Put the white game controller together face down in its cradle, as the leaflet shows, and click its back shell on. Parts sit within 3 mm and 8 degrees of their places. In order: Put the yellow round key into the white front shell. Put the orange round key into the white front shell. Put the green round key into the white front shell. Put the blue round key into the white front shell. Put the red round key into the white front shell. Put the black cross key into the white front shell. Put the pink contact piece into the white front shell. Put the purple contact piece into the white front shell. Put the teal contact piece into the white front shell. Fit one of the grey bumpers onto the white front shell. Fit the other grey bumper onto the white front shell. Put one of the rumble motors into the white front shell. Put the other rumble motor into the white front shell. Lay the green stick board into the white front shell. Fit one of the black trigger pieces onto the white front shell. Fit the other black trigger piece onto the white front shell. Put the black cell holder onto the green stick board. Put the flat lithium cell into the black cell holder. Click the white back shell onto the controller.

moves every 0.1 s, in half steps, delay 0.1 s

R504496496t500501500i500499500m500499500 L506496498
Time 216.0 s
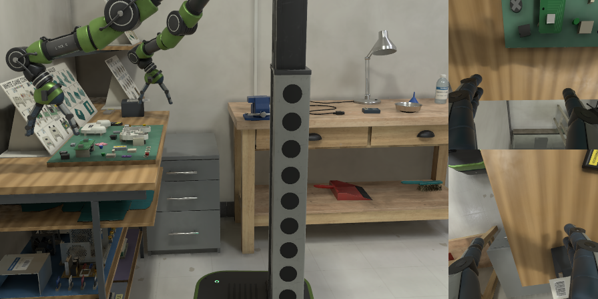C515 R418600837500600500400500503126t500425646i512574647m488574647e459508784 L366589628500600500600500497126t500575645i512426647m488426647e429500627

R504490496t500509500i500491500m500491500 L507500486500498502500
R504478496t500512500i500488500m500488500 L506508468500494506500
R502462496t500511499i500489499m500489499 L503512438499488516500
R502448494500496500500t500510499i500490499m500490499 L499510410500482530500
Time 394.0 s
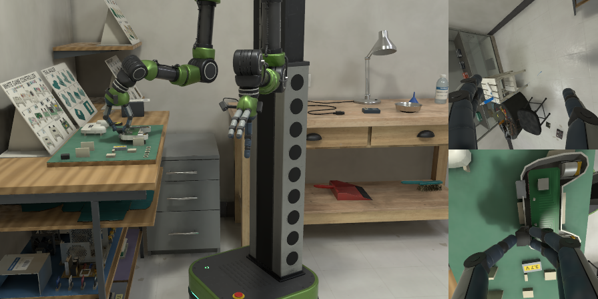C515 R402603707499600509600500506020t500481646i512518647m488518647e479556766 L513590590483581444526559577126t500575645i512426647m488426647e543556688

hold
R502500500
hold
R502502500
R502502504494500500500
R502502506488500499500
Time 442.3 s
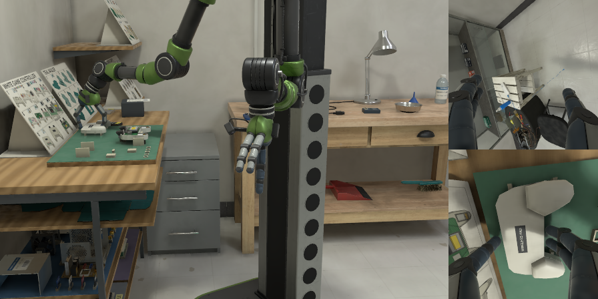C515 R361612758500600500600500507072t500455646i512544647m488544647e453546717 L517590513482581444526559576126t500575645i512426647m488426647e548556610

Rt500505500i500495500m500495500
Rt500505500i500495500m500495500
Rt500501500i500499500m500499500
Rt500509499i500494499m500494499
Rt500517497i500487498m500487498
R502494500t500523495i500482497m500482497
R504478500
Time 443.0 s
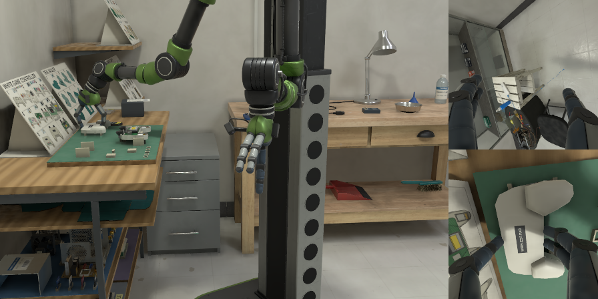C515 R361612758500600500600500507061t500460645i512539647m488539647e453546717 L517590513482581444526559576126t500575645i512426647m488426647e548556610

R506456496t500523495i500481497m500480497
R525428481
R546410462
R579416436
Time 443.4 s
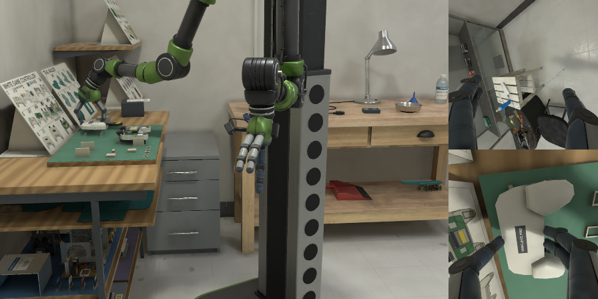C515 R362606758500600500600500507060t500462645i512539647m488539647e455547716 L517590513482581444526559576126t500575645i512426647m488426647e548556610

R607434413
R625462398498502498500
R634480393
R636494391498502498500
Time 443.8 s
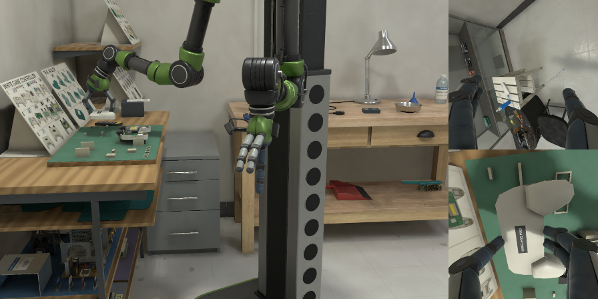C515 R377594746499600500600501507060t500462645i512539647m488539647e470554706 L517590513482581444526559576126t500575645i512426647m488426647e548556610

R636502391
R632510395
R619520404
R588532430
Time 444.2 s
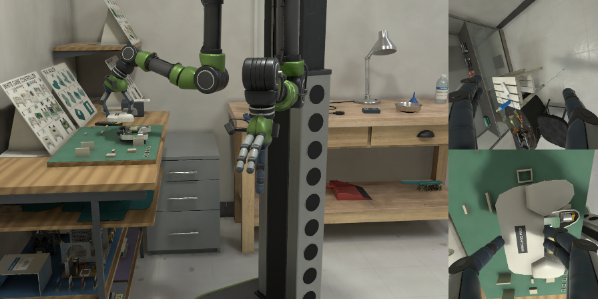C515 R399594728500600500600500506060t500462645i512539647m488539647e493556694 L517590512482581444526559576126t500575645i512426647m488426647e548556610

R554538459
R525532483
R510518495
hold
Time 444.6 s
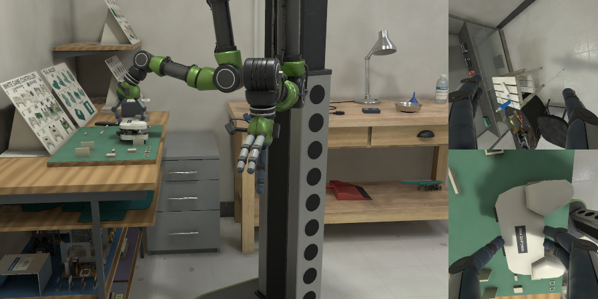C515 R410600718500600500600500506060t500462645i512539647m488539647e507555689 L517590512482581444526559577126t500575645i512426647m488426647e548556610

hold
hold
hold
hold
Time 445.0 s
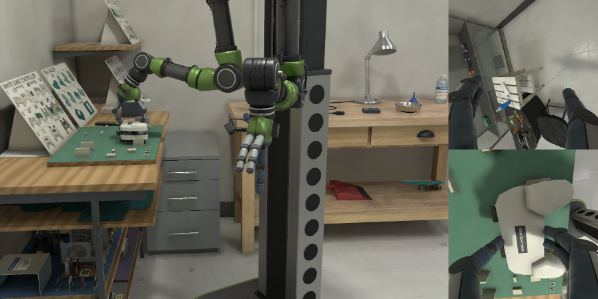C515 R410601718500600500600500506060t500462645i512539647m488539647e508554689 L517590512482581444526559576126t500575645i512426647m488426647e548556610

hold
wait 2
R500504502500502498500
R500508502
R500510502500502498500
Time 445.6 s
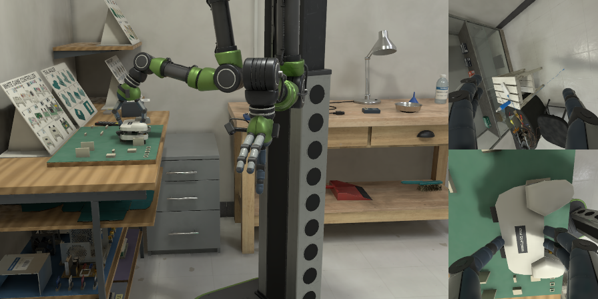C515 R410601718501600500600499505060t500462645i512539647m488539647e507555689 L517590512482581444526559576126t500575645i512426647m488426647e548556610

R500508502
R502506502
R502506500
R502506500
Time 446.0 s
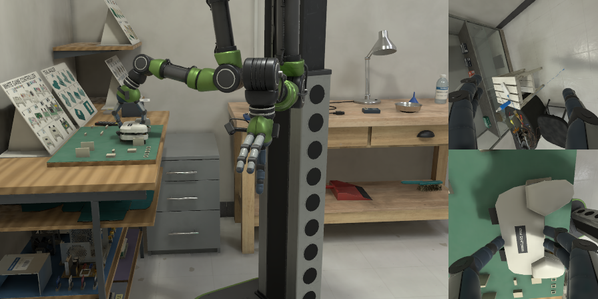C515 R410602719501600500600499505060t500462645i512539647m488539647e507555689 L517590512482581444526559576126t500575645i512426647m488426647e548556610

R502508500
R502508500
R502508500
hold
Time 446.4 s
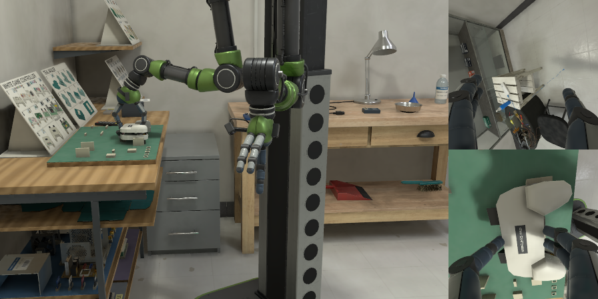C515 R410604718501600499600499505060t500462645i512539647m488539647e507555689 L517590512482581444526559576126t500575645i512426647m488426647e548556610

R502506502
hold
R500504502
hold
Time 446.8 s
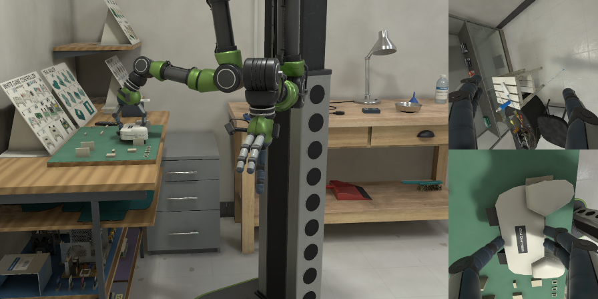C515 R410605718501600499600499505060t500462645i512539647m488539647e507555689 L517590512482581444526559577126t500575645i512426647m488426647e548556610

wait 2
R502502500t500526493i500477495m500477495
R502506500t500536488i500469492m500469492
R502510500t500537487i500468491m500468491
R502516500
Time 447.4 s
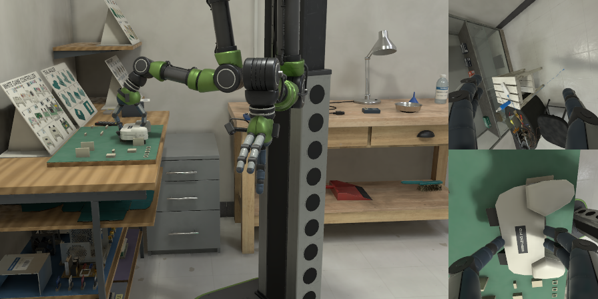C515 R410605718501600500600499505059t500462645i512539647m488539646e507555689 L517590512482581444526559576126t500575645i512426647m488426647e548556610

R502520500
R502524500
R502526500
R502526502500500498500
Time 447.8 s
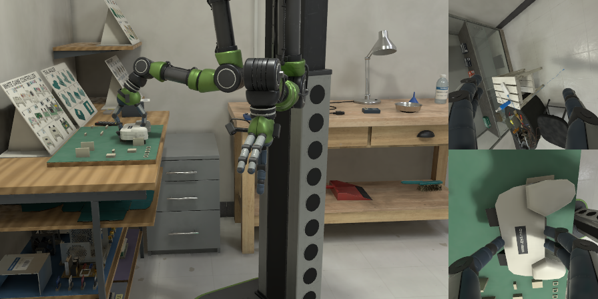C515 R410605718501600500600499505059t500462644i512539646m488539646e507554689 L517591512482581444526559577126t500575645i512426647m488426647e548556610

hold
R502524502
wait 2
R502516502
R502510502
R502502502
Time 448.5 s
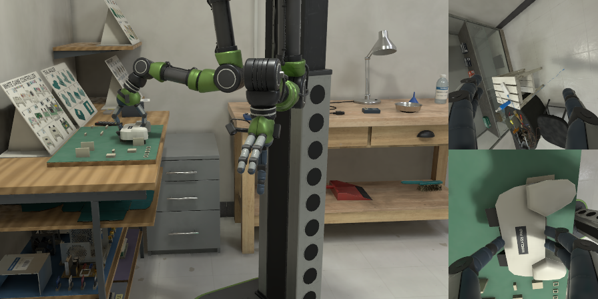C515 R410605718501600500600499505059t500463644i512539646m488539646e507555689 L517591512482581444526559577126t500575645i512426647m488426647e548556610

R502498502
R502494502
R502492502
R502490502
